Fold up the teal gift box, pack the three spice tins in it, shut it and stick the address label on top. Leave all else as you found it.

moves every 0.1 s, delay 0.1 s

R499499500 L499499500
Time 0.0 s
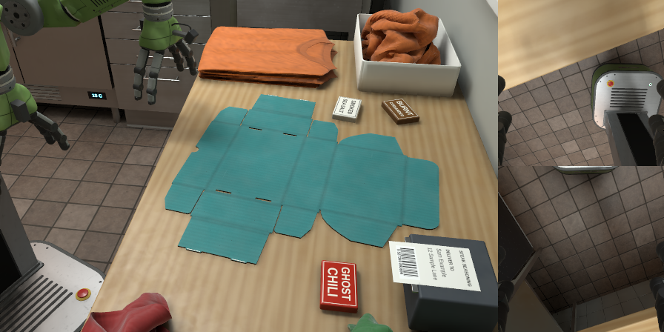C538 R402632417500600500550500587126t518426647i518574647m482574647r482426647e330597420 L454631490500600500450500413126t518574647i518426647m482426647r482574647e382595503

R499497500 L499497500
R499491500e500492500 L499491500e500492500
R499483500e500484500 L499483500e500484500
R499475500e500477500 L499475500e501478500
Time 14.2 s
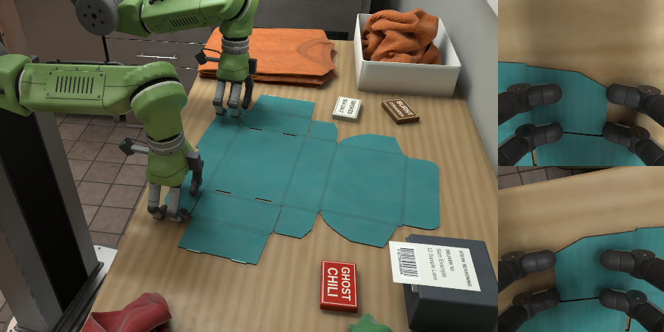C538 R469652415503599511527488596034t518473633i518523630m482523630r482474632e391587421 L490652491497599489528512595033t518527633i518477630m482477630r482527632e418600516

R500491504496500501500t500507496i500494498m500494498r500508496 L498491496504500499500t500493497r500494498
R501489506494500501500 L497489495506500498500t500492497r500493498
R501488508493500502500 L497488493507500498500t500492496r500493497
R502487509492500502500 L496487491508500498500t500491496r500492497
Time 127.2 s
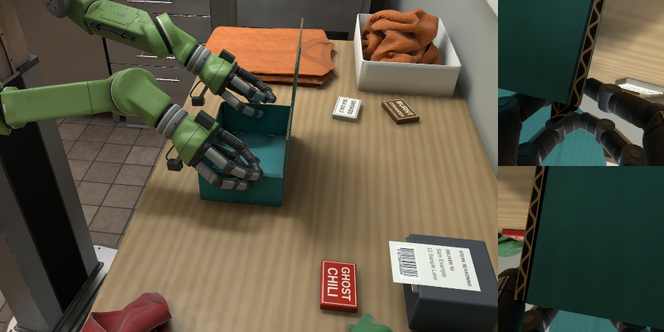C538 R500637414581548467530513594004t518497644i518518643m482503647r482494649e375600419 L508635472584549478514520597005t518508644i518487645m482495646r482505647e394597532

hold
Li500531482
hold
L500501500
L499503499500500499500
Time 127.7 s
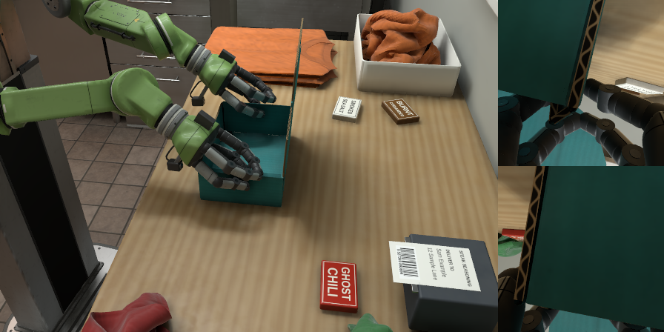C538 R500637414581548467530513594004t518497644i518518643m482503647r482494649e375600419 L508635472584549478514520597005t518508644i518487645m482495646r482504647e394597532

L498505499
L498506499501501500500t501484491i499528485m500535477r500465476
L499509499t501482490i499529483m500536475r500464474
L499511499503500501500t501481489i499531482m500538473r500462473
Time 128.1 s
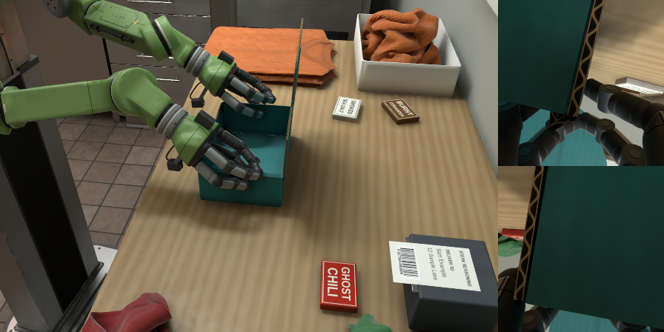C538 R500637414581548467530513594004t518497644i518517643m482503647r482494649e375600419 L508635472585548477514520597004t518508644i518487645m482495646r482504647e394597532

L499513499503500501500i499531482
L499515498504500501500i499531482
L499516498505500501500
L498517498506500501500
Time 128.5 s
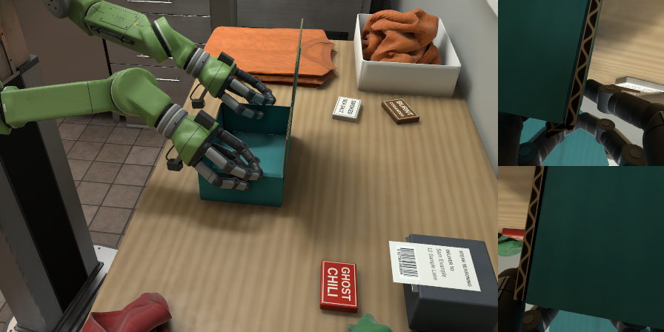C538 R500637414581548467530513594004t518497644i518517643m482503647r482494649e375600419 L508636472585548479515517597003t517507643i518488644m482495646r482504647e395598532

L498518498507500500500
L498519498508500501500
L498519498509500501500
L498520498509500502500
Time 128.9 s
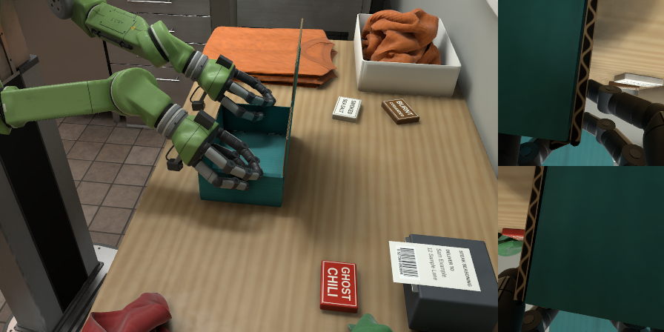C538 R500637414581548467531514594004t518497644i518517643m482503647r482494649e375600419 L508636472586547483515509599002t517508643i518489644m482496646r482505647e396598532

L498519498508500502500
L498519499506500502500
hold
L498518499503501503500
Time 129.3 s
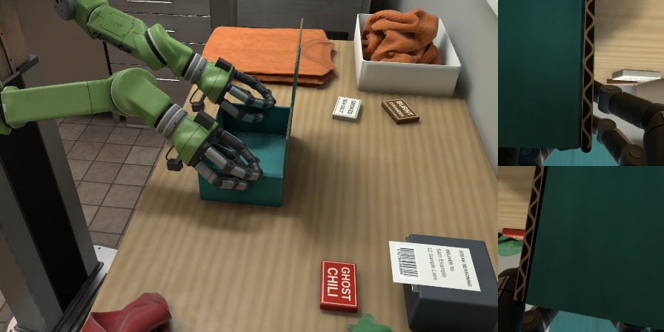C538 R500637414581548467531514594004t518497644i518517643m482503647r482494649e375600419 L508636471587547488514500599003t517508644i518489644m482497646r482506647e399599532

hold
hold
R499509497503499508500t500510495i500486495m500475486r500528485 L498517500t501485492i500523488m500528482r500468480
R499510497506498515500t500503498i500495499m500491496r500510496 L498515499501500503500t500495498i500508497m500510495r500488495
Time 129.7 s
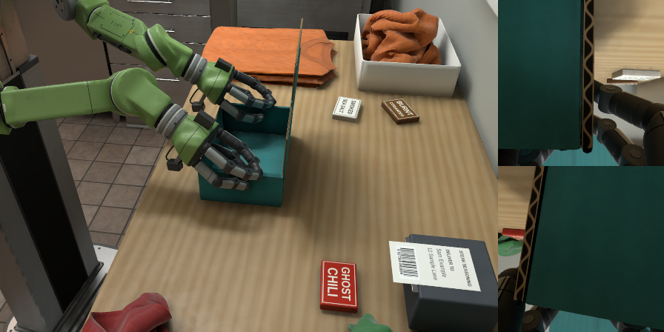C538 R500637414581548467531514594004t518497644i518517643m482503647r482494649e375600419 L508636471587548488514499599003t517508644i518489644m482497646r482506648e399599532

R499512498507497518500t500499500i500501500m500501500r500500499 L498513500t500501500i500499500m500499500r500500501
R499514499507497519500m500502500r500500499 L499512500r500500499
R499516499508497520500t500500499i500502500m500504501r500501499 L498510500t500501500i500498500m500497501r500500499
R498518498508496521500t500500499i500503500m500506502r500501499 L498507500t500501499i500498500m500496501r500500498
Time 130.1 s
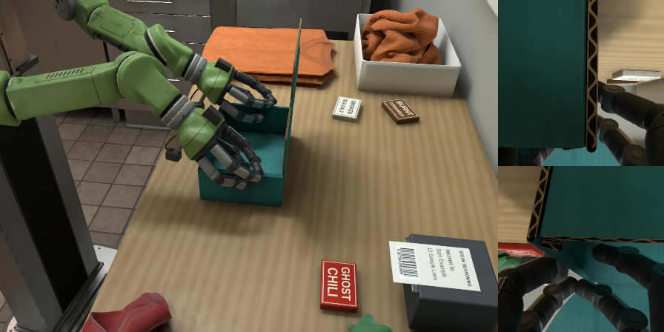C538 R501636414572564474525511596008t518494645i518518643m482500645r482489650e380598421 L508637471587548488514499599007t517511644i518488644m482498645r482510649e399599532

R497521498508496522500t500496499i500507501m500514504r500498498e528498502 L498505500500500502500t500505500i500494500m500490501r500504498e499499501
R496522498508497522500t500488500i500514502m500529505r500489497 L498504500t501515501i500487501m500475501r500513498e499499501
R496523498508497521500t500480500i500520503m500541506r500485497 L499502499t501519502i500481502m500465501r500519499e500500501
R495524499507497518500t500479501i500522502m500553507r500482498 L500501498500500502500t501520502i500479503m500457501r500521500
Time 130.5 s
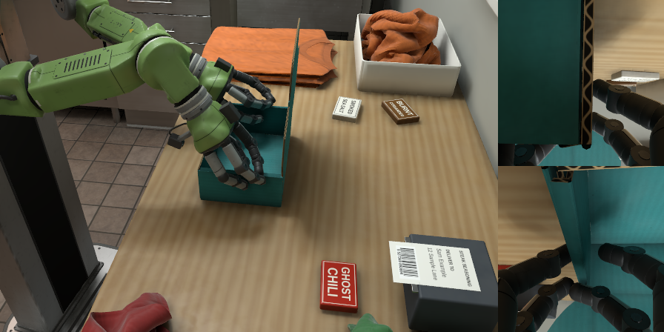C538 R501637415555582485518506598023t518487645i518525644m482497638r482484649e391596422 L507637472587548488514500599020t518518645i518482644m482494643r482515647e398599532

R494524500506497516500t500482501i500521501m500565507r500482499 L501497498t500519501i500479502m500474500r500520500
R493524502505497515500t500484501i500520500m500571505r500483500 L500498500t500518501i500480501m500486501r500519500
R494525503503498512500t500484500i500519500m500575502r500482500 L501498501t500518500i500481499m500490501r500518499
R495523503t500484500i500519500m500573496r500482500 L503496501500499501500t500518500i500481499m500488501r500518499
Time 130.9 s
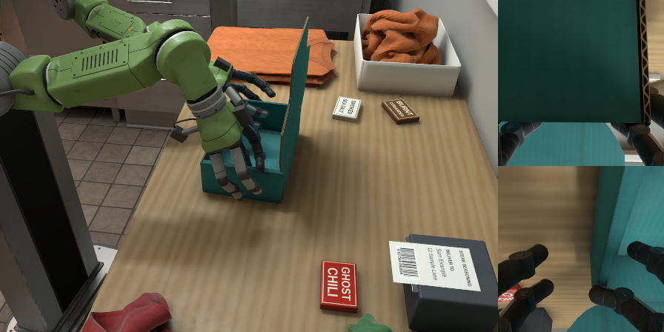C538 R501636414541591494515500599074t518462647i518552647m482521636r482463647e400592421 L506636471586550488514500599071t518543647i518456647m482454646r482540647e398598532

R496509503498499503500t500483499i500516499m500569491r500482499 L506483502501499506500t500515499i500485499m500488500r500515499
R496492503496499499500i500510499m500558488 L508467504501499511500t500509500i500492500r500510500
R495475498495501495500i500502501m500548486 L508465514500496515500i500499500
R495460489495503491500i500490506 L505473526500493516500t500499501i500503500
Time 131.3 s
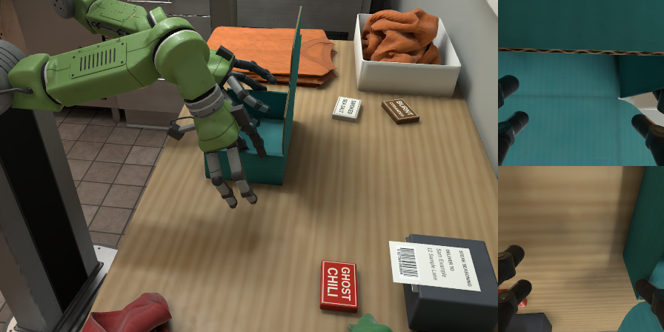C538 R499636414540591496515497599126t518441646i518584641m482566644r482442647e399592421 L507630473582556490513500599117t518570645i518437647m482441647r482559646e398597531

R490468475495508491500i500493504m500489506r500499500 L503483534500490515500t500495501i500503500
R488481464496513491500i500496501m500473511 L502488538500489514500t500493501
R487491458497516492500t501500501i500496500m500471511 L504492539500488514500t500492501
R489493457497517493500i500497499m500481506 L507494539500488514500
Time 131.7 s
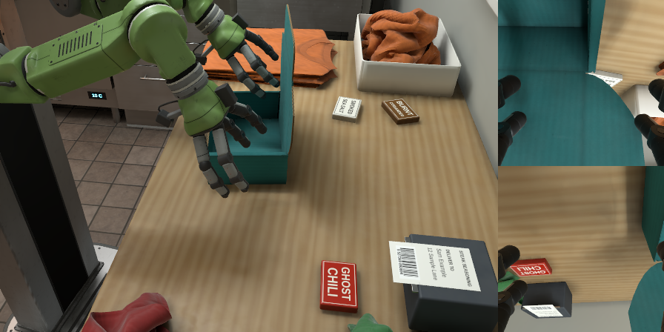C538 R497623405550585486526501597119t518439646i518574647m482580640r482440646e392591421 L509622486569572498500502600110t518565646i518439647m482440646r482560647e401593525

R492495456496517493500i500497499 L513496539501488514500t500498500
R497496456496514493500i500497500m500496501 L522497536501490513500
R512503459497506494500i500496500 L535500524500497509500
R528509464498497496500i500496500 L545504510500503505500
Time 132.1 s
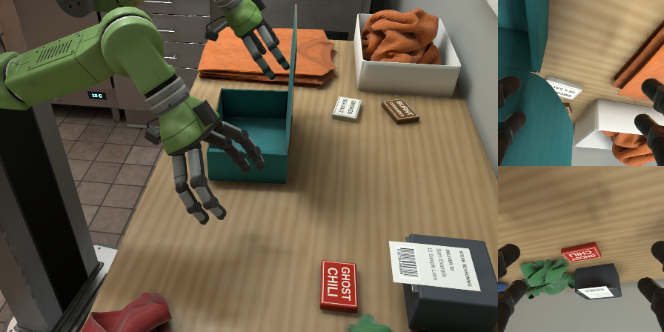C538 R494620387554579471546501589114t519439647i518569647m482561646r482440646e388592421 L514621501554584507485501599105t518561647i518440647m482440646r482560647e410591518

R539515472499489498500i500495500 L551508499501508502500
R545518479500484499500i500496500 L551510493501512500500
R547519482500482499500i500496500 L546512488500515499500
R545518483500482499500 L538514486500517499500
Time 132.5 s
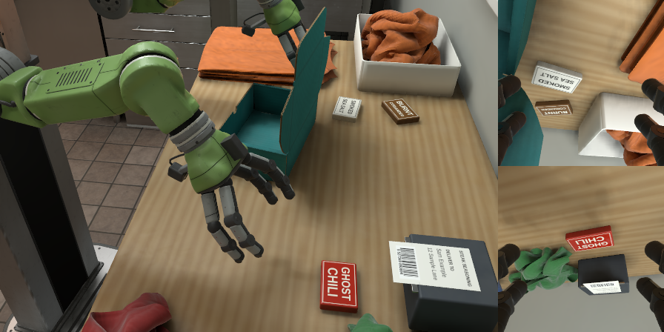C538 R509626375560577477536500593108t519439647i518563647m482561646r482440646e401593416 L533623503550587503494500600105t518561647i518440647m482440646r482560647e429590514

R538515486500484499500 L530514485500518499500
R530511490500487499500 L524514485500518499500
R517506495499492500500 L518513486500516499500
L513510489499513499500
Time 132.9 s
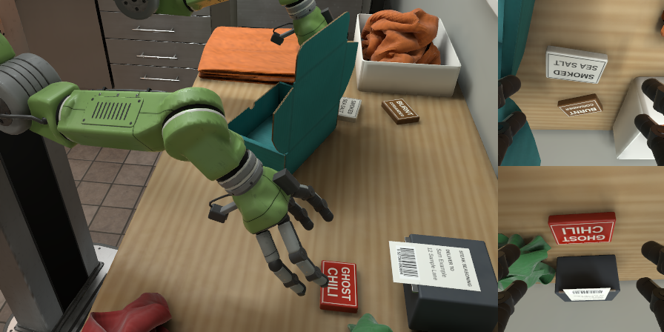C538 R525632369564577490515500599106t519439647i518561647m482561646r482440646e416592408 L547629497549587491518500598105t518561647i518440647m482440646r482560647e441590513

R500500501500499500500 L506509494500508500500
L501508498
Lm500498500
Li500501501
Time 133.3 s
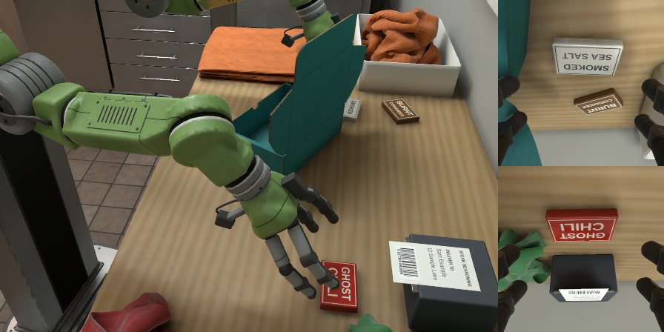C538 R527633369564577492512500599106t519439647i518561647m482561646r482440646e418591407 L551630494547586483531502595106t518561647i518439646m482441646r482560647e446589513

hold
hold
L499507499502499499500i500502502m500498500
R501500500
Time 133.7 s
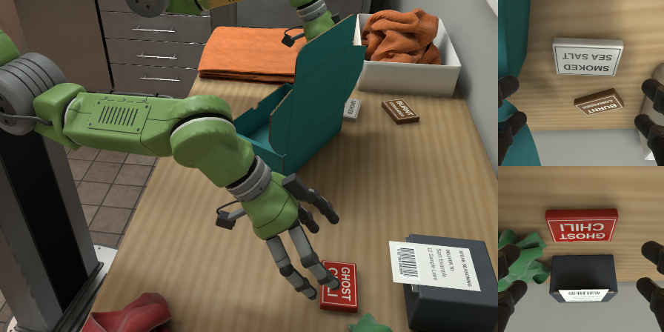C538 R527633369564577492512500599106t519439647i518561647m482561646r482440646e418591407 L551630494547587483531502595106t518561647i518438646m482440647r482560647e446589513

Li500503502m500498500
L498507498
hold
Li500504502
R502503498 L501511498
R508508496 L506517497503500499500i500504501
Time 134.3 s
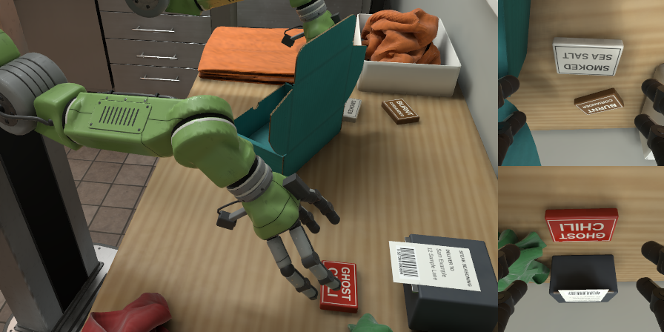C538 R527633369564577492512500599106t519439647i518561647m482561646r482440646e418591407 L551630494547586482531502595106t518561647i518438647m482440647r482560647e446589513

R512513495 L510524497
R513516495 L511530497503500500500i500506502
R513516496 L510535497i500509503m500501500
R512515497 L507538498i500515505
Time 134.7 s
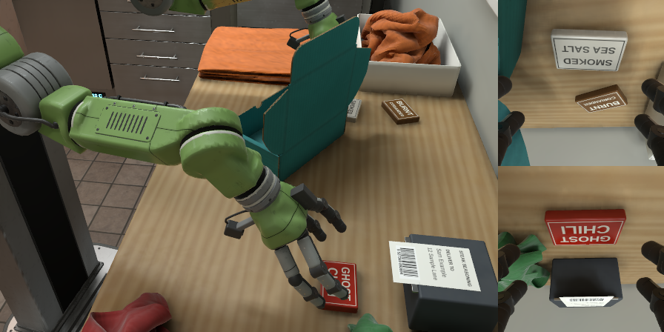C538 R530637367564576492512500599106t519439647i518561647m482561646r482440646e422590405 L555631493548586479533505594114t518561647i518430643m482438647r482560647e450588513

R510515498 L505541497i500520507
R509515498 L502543496i500527509
R509514498 L501545495i500534511
R509515497 L500547494512498499500i500543512
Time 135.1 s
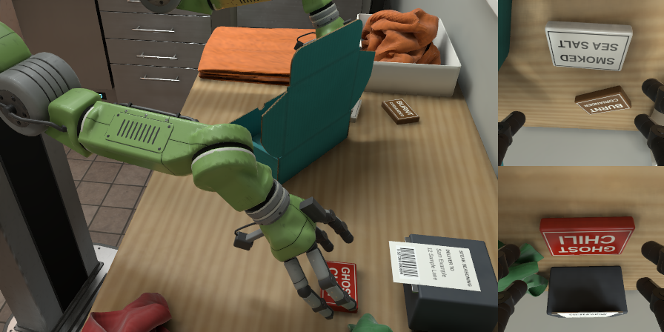C538 R534642367564576492512500599106t519439647i518561647m482561646r482440646e425590404 L559634494546585474534510594126t518561647i518415638m482439647r482560647e454587514

R508512497 L497547491i500554515
Li500565516
Li500574516
Li500577516
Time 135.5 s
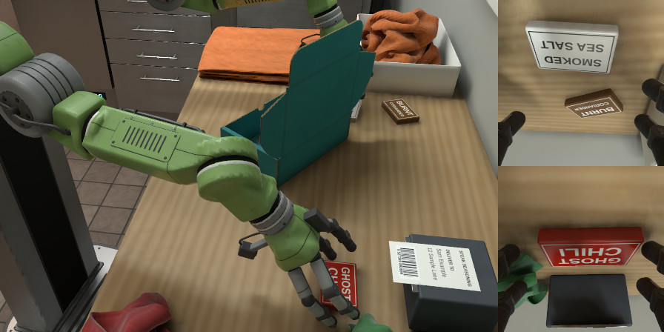C538 R535646366564576492512500599106t519439647i518561647m482561646r482440646e427590403 L561636497546586476533509594126t518561647i518401631m482439647r482560647e457586515

R504503500 L504504500500500501500t500504500i500576517m500495500r500505500
Lt500505500
Li500549508r500504500
Li500483500
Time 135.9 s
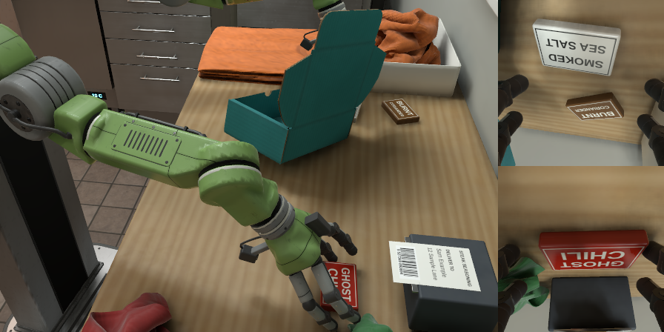C538 R536647365564577492512500599106t519439647i518561647m482561646r482440646e427590403 L562636497540586469532519593088t518564647i518460649m482435647r482564647e460584517

Li500467499
Li500471497
hold
hold
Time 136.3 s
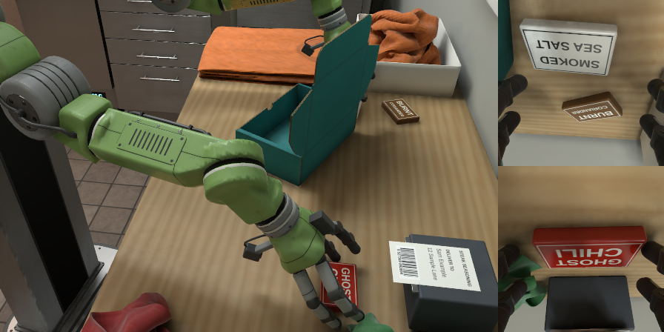C538 R536646366564577492512500599105t519439647i518561647m482561646r482440646e426590403 L562638497544586476532510594109t518566647i518441648m482434647r482565647e457586515

R500501503t500501500i500498500m500498500r500502500 L497498502t500495500i500499499m500502500r500499500
R499500505t500506500i500493500m500492500r500508500 L492494504t500488500i500506500m500507500r500493500
R497498505t500511499i500488500m500487500r500513500 L488492505t500488500i500512500m500512500r500488500
R496497504500500499500t500510499i500488500m500487500r500513500 L487491504t500492500i500512500m500512500r500488500
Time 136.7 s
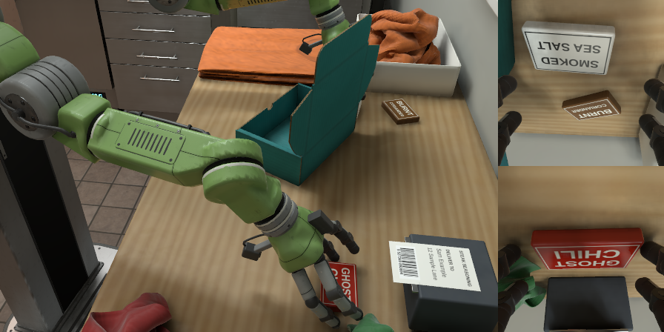C538 R536647367564577492512500599101t519441647i518558647m482558646r482442646e426590404 L561637497544587477532509594107t518560647i518437647m482437647r482563647e455587515

Rt500507500i500489500m500494500r500506500 L486490503t500496500i500511500m500512500r500488500
Rt500505500i500495500m500495500r500506500 L486488502501501500500t500497500i500512500m500512500r500488500
Rt500497501i500495500m500494500r500506500 L487486501501502501500t500496500i500512500m500512500r500488500
Rt500505501i500485499m500484499r500516499 L488483498502503502500t500494500i500512500m500512500r500488500
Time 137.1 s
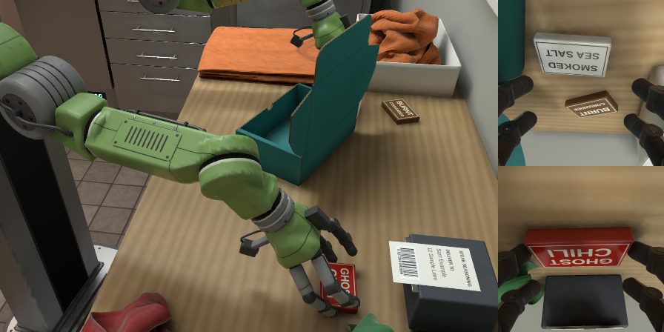C538 R535646368564576492512500599082t519450647i518548647m482547646r482454646e425591404 L555632499545586477533508594083t518551647i518452647m482452647r482548647e451587516

Rt500513500i500475497m500476497r500523497 L488481497502504503500t500492500i500512500m500512500r500488500
R498498500t500517499i500476497m500478496r500521496 L486481495503505504500t500491500i500512500m500512500r500488500
R496486501t500520499i500472496m500481496r500519496 L485483492503506505500t500491500i500511500m500511500r500489500
R492473502t500517499i500478498m500495500r500505500 L484487488504507506500t500489500i500505500m500505500r500495500
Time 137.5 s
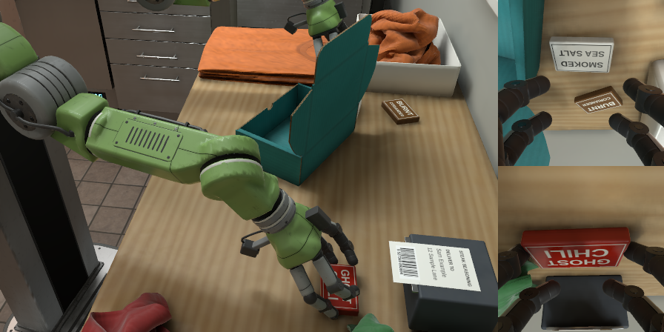C538 R535646367564576492512500599080t519449647i518544646m482524644r482475644e425591404 L551625498540589477537507593059t518543647i518467647m482467647r482533647e449585515

R482466504500504500500t500513499i500482499m500505502r500495502 L484494486505509506500t500488500i500504500m500504500r500496500
R471468507500508500500t500511499i500485499m500511503r500489503 L486499485506509506500t500499499i500504499m500503499r500497499
R461473511500513500500t500508500i500487499m500511502r500490502 L486502485506510507500t500495498i500512497m500512497r500488497
R454477513501516500500t500507500i500488499m500509501r500492501 L487503485506509507500t500495500i500501500m500501500r500499500
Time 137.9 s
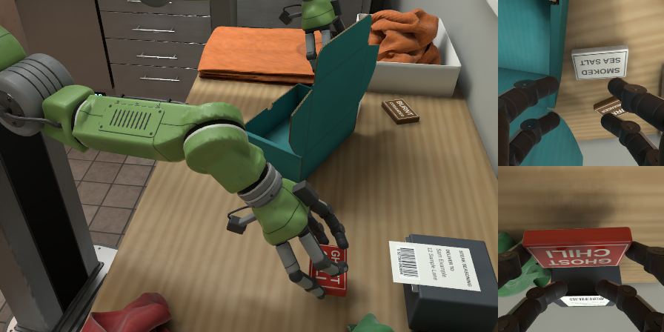C538 R529634369564576489517500599080t519450646i518546647m482523645r482477645e418591408 L545623492531593480547504588041t518531647i518474647m482473647r482527647e450582513

R449480513501518500500t500506500i500490500m500506501r500494501 L489506486505508506500t500493500i500505499m500505499r500494499
R449481513500519500500m500505501r500495501 L490509488504507505500t500501501i500495501m500495501r500505501
R449482513500519500500t500505501i500491500r500496501 L493513493502505503500t500499500i500498500m500499500r500501500
R451482513500518500500m500503500 L497515496i500495501m500496501r500505501
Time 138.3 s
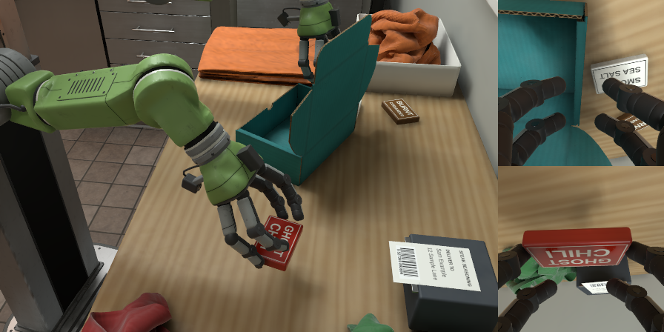C538 R509626373559576474540500592081t519449646i518546647m482532646r482468646e401593416 L540625487520597484557502582031t518526646i518479646m482478645r482521646e453580510

R456484511500516500500r500498500 L498517499t500499500r500503501
R465488509500513500500i500492500m500502500r500498500 L499517501
R480493505i500491500m500499500r500500499 L499517501500500500500
R492498502500503501500t499508500i500489500m500497500r500503500 L499517500
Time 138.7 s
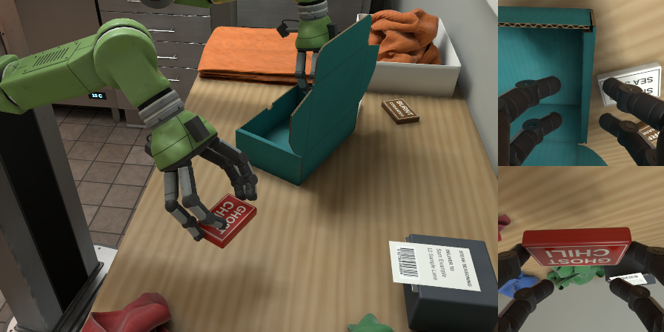C538 R492619377553576462559500581081t519449647i518546647m482535646r482465647e387592422 L539632485519597484558502581035t518526646i518474646m482475646r482526647e452583510

Rt499509499i500487499m500495499r500505499 L499516499
Rt500509500 L500515499
Rt500507500i500488499m500499500r500501500 L499509500
Rt500506500i500490499m500502500r500498500
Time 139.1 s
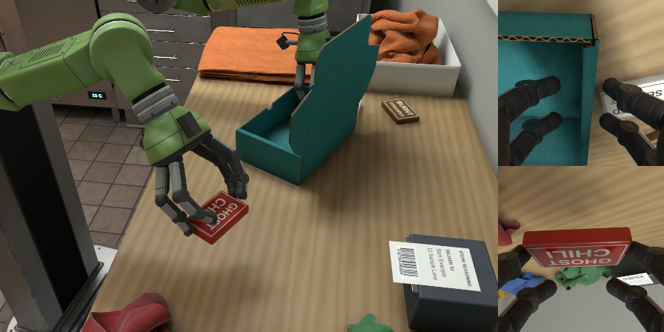C538 R490619378551576460561500579080t518450646i518546647m482531646r482469646e386592422 L539639485518597484558503581036t518526646i518474646m482475646r482526647e452585510

Rm500503501r500497501
Rt500505501i500491500m500503501r500497501 L499499501
R499499500t500505500m500503500r500497500
Ri500492500m500502500r500498500
